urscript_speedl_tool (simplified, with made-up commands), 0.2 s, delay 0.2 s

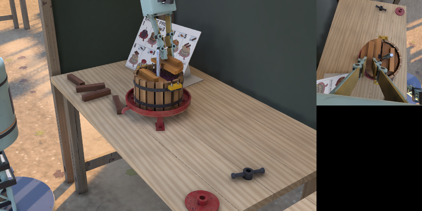R 38 522 1446, 19 94 -29, -84 0 -55, 21. Camera 1531, 0 47 88, 100 0 0

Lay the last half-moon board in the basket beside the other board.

speedl(in_tool([-0.022, 0.010, 0.065, 0.02, 0.00, 0.00]), a=5)
rq_move(255)
